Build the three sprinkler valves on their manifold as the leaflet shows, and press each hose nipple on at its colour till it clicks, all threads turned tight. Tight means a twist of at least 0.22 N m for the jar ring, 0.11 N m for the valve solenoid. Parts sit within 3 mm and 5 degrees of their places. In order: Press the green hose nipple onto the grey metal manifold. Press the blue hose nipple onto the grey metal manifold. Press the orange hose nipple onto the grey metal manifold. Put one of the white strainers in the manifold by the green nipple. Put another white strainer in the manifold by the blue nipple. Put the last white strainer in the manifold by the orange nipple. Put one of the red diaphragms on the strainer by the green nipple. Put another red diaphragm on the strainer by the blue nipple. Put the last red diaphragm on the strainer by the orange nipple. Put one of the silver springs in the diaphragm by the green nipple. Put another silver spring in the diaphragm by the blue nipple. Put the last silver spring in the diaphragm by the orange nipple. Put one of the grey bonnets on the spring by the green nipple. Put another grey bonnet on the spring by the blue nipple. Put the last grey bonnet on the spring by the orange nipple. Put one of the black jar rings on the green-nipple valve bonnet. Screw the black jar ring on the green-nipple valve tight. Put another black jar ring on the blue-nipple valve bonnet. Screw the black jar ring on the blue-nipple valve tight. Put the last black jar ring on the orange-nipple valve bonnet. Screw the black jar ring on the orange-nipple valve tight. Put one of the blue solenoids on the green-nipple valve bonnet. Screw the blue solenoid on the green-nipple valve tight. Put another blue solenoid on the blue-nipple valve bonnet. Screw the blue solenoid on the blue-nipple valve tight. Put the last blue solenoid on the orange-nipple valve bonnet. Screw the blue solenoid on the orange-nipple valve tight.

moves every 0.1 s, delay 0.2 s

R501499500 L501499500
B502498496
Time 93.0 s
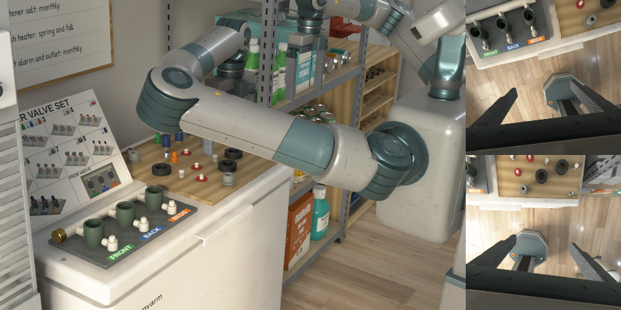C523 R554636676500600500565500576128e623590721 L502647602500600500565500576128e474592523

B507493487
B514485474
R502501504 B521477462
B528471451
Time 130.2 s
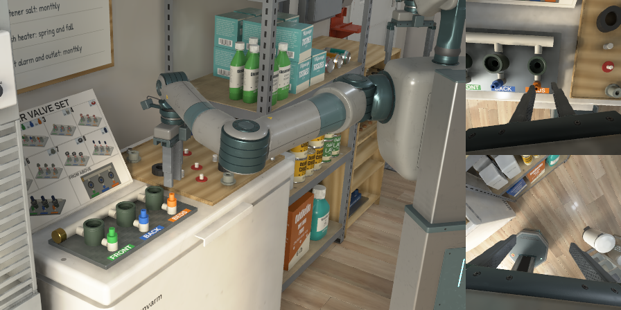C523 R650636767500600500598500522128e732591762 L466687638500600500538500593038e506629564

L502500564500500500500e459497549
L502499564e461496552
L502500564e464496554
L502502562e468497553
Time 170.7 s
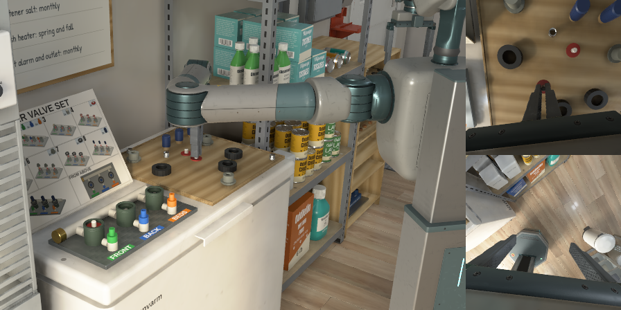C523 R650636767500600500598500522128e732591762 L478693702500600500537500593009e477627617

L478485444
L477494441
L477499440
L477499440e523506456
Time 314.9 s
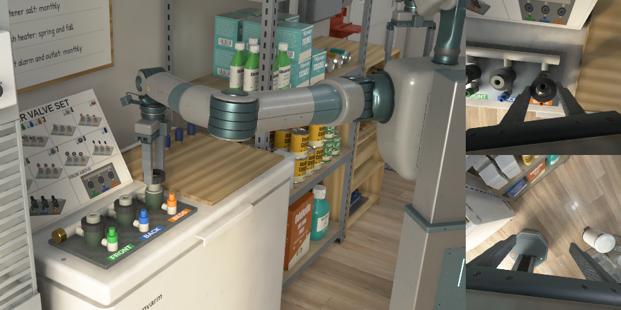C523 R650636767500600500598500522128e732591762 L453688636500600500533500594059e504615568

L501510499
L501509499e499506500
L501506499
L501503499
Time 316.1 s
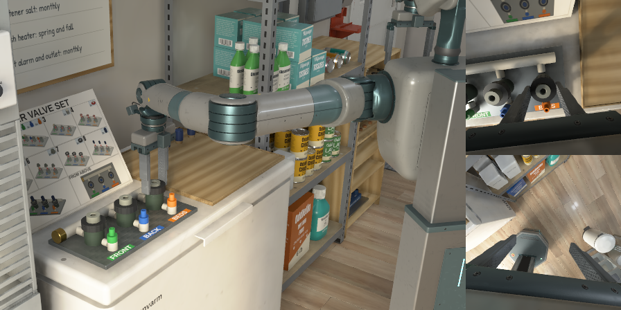C523 R650636767500600500598500522128e732591762 L453694636500600500570500572059e503617568

L501502499500564500500e499503501
L501502499500564500500
L501502499500563500500e500506499
L501502499500563500500
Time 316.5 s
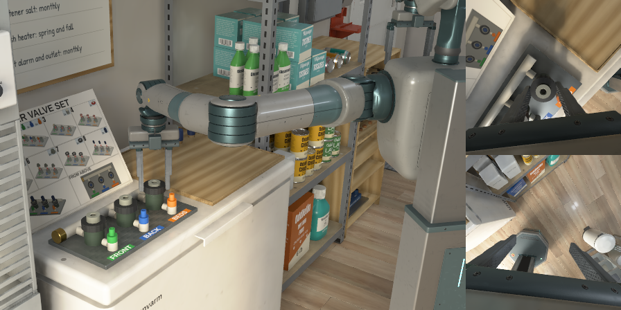C523 R650636767500600500598500522128e732591762 L453694636500600500599500510059e503618568

L501502499500563500500
L501502499500563500500e499503501
L501502499500563500500
L502502499500564500500e499505501
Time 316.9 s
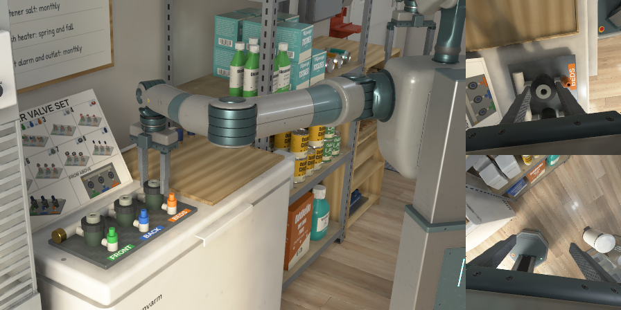C523 R650636767500600500598500522128e732590763 L453694636500600500577500436059e503619568

L502502499500564500500
L502502499500563500500e499504501
L502502499500563500500
L502502499500563500500
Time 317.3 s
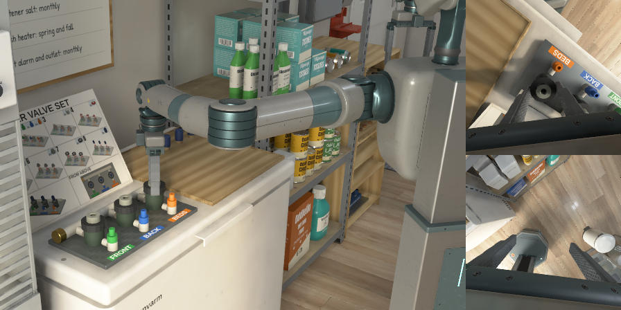C523 R650636767500600500598500522128e732591762 L453695636500600500499500400059e503620568

L502502499500560500500e500504499
L502502499500542500500
hold
hold
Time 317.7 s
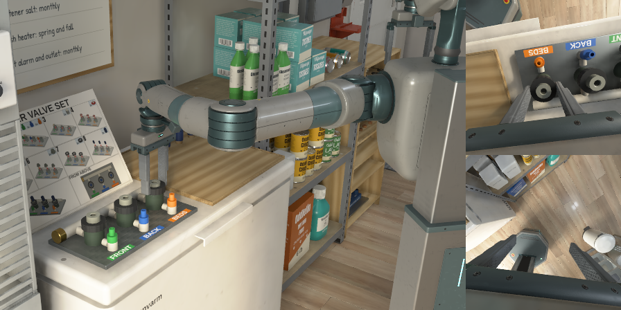C523 R650636767500600500598500522128e732590763 L453695636500600500434500425059e503621567

hold
hold
L502500498500500500511
L502499498500497500500
L501498499500478500500
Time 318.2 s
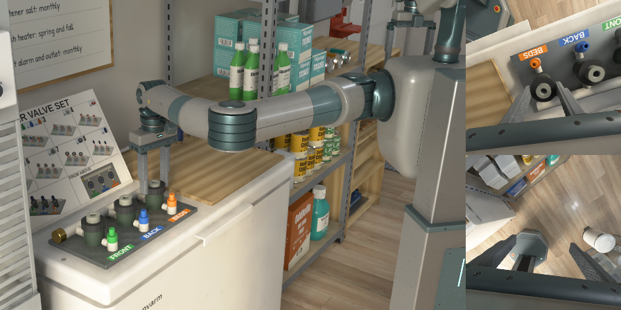C523 R650636767500600500598500522128e732590763 L453695636500600500430500429059e503621567

L501497499500456500500e499499501
L501498500500441500500
L501498500500436500500e498500502
L501499499500435500500
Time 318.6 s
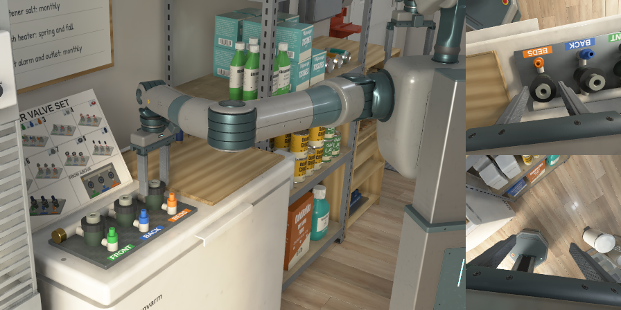C523 R650636767500600500598500522128e732590763 L453695636500600500458500409070e503621567

L501499499500435500500e499499501
L502499499500436500500
L502498500500436500500e499500501
L501498500500435500500
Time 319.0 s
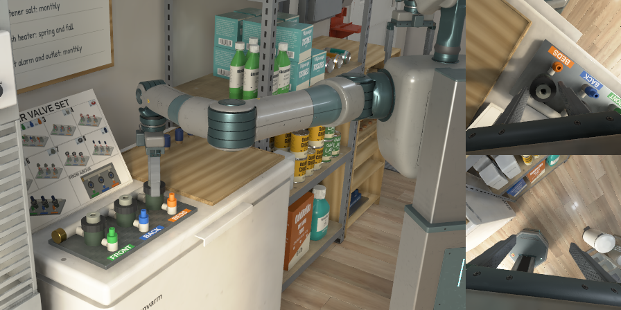C523 R650636767500600500598500522128e732590763 L453695636500600500529500404070e503620567

L501499499500435500500e499500501
L501499499500435500500
L501499499500436500500e499499501
L501499499500436500500
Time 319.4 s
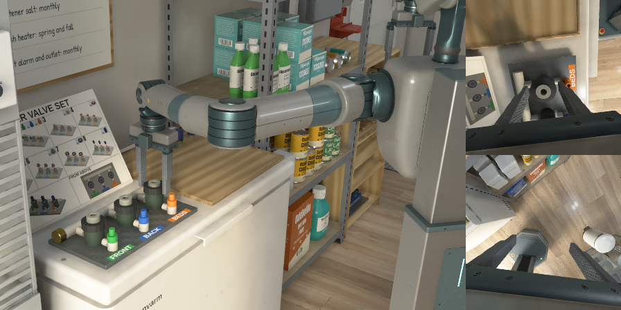C523 R650636767500600500598500522128e732590763 L453694636500600500594500465070e503619567

L501499499500435500500e499498501
L501499499500435500500
L501499500500435500500e499499501
L501499500500435500500
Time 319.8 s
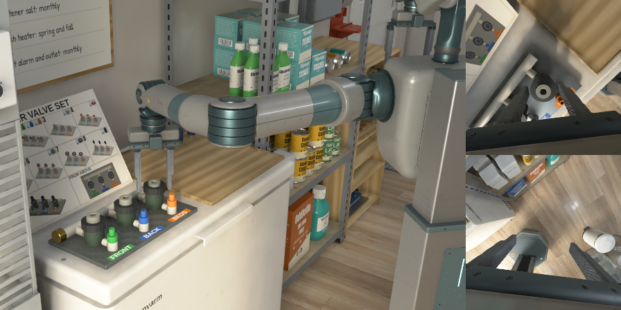C523 R650636767500600500598500522128e732590763 L453695636500600500589500545070e503618567

L501499500500435500500e498501502
L501499499500436500500
L502499499500436500500e499500501
L502499499500435500500
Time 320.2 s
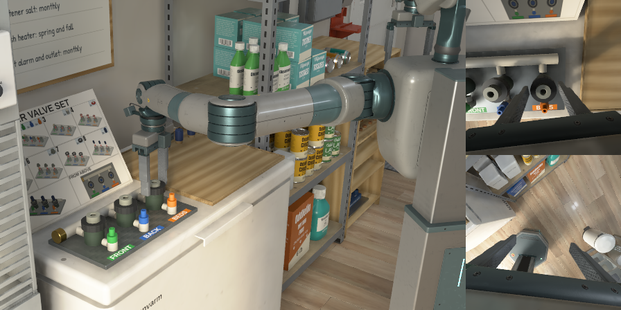C523 R650636767500600500598500522128e732590763 L453695636500600500528500596070e503618568

L501499499500435500500e499499501
L501499499500435500500
L501498500500436500500e499500501
L501498500500436500500
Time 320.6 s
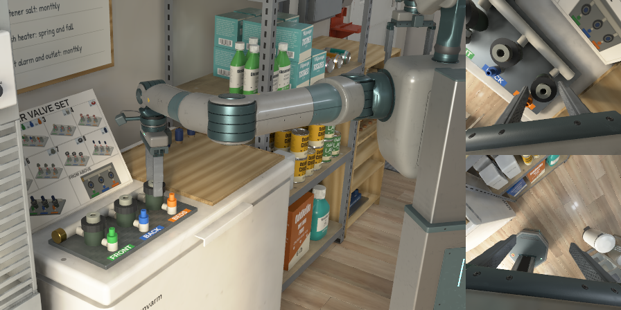C523 R650636767500600500598500522128e732590763 L453695636500600500448500586070e503617568

L501499500500435501500
L501499499500435501500e501497499
L502499499500439501500
L501498499501458500500
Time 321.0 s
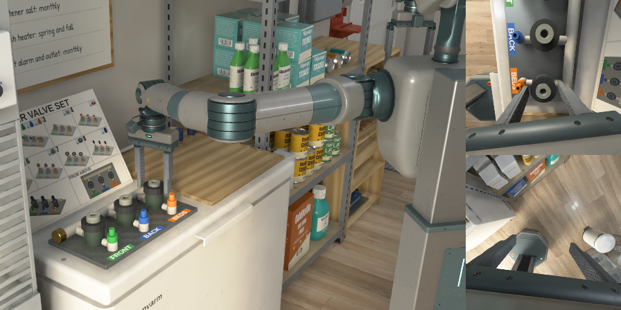C523 R650636767500600500598500522128e732590763 L453695636500600500402500521070e503615568

L501499499
hold
hold
L501499500500500500500
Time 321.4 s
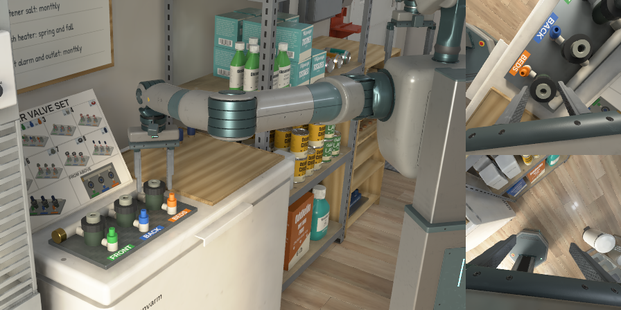C523 R650636767500600500598500522128e732590763 L453695636500600500403500474070e503615568

hold
hold
L502498499500500500485
hold
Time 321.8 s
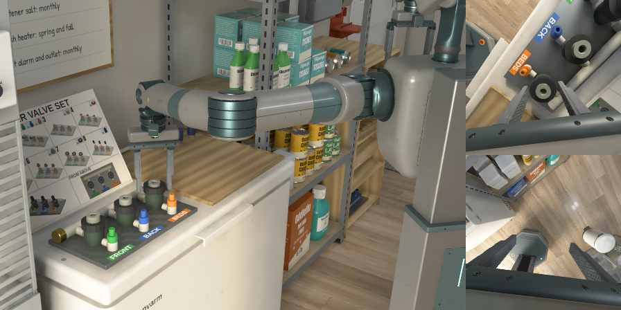C523 R650636767500600500598500522128e732590763 L453695636500600500404500474070e503615568

hold
hold
L501498499500504500500
L501498499500523500500e498503502
L501499499500544501500
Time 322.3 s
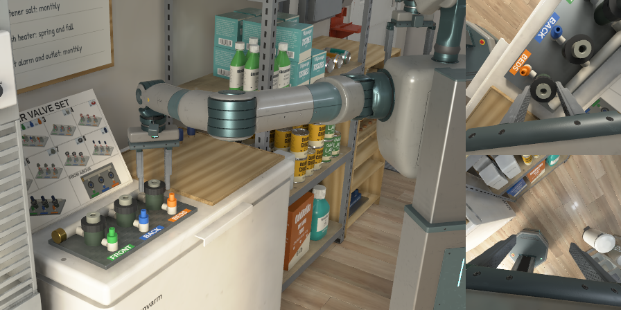C523 R650636767500600500598500522128e732590763 L453695636500600500403500474059e503615568

L501499499500559501500e499504501
L501499499500564500500
L501499499500565500500e499506500
L501499499500564501500
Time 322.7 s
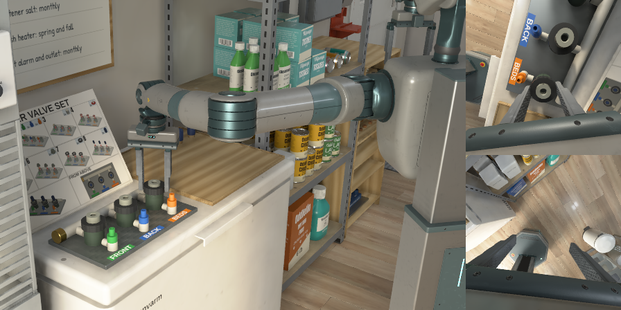C523 R650636767500600500598500522128e732590762 L453695636500600500404500528059e503616568

L501499499500564500500
L501499499500565500500e499502501
L501499499500565500500
L501499499500565500500e500506499
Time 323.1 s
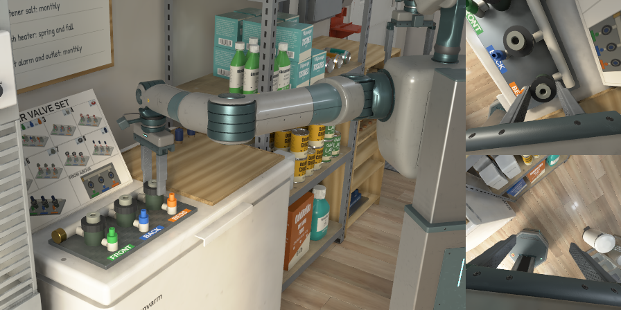C523 R650636767500600500598500522128e732590763 L453695636500600500446500584059e503617568

L501499499500565500500
L501499499500565500500
L501499499500564500500e499503501
L501499499500564500500
